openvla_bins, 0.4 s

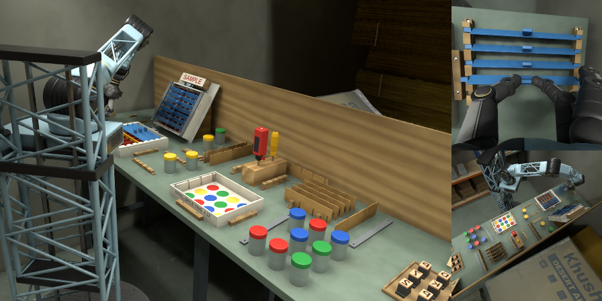R -671 -196 2049, -38 91 16, -62 -39 68, 18, tips 0 -22 176, 30 106 171, 0 19 178, -30 107 171. Base. Camera 672, 6 -93 -37

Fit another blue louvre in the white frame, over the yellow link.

150 97 90 128 128 128 5 128 128 128 128 126 129 128 128 128 128 126 129 128 128 128
